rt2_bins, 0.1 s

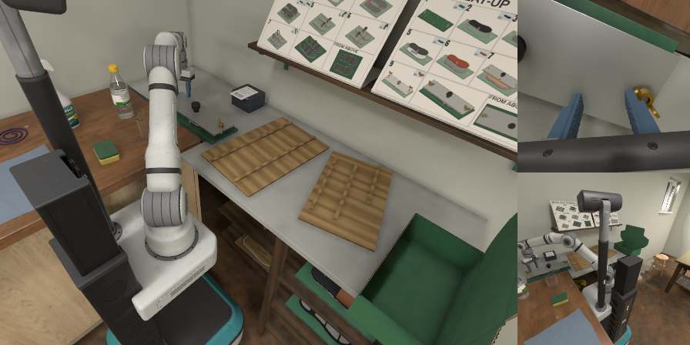R 483 499 74, 1 0 -100, -46 89 0, 48. Base. Camera -182 -516 711, 57 46 -68, 68 -73 8

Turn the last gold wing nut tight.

0 124 135 128 128 128 134 144 128 128 128
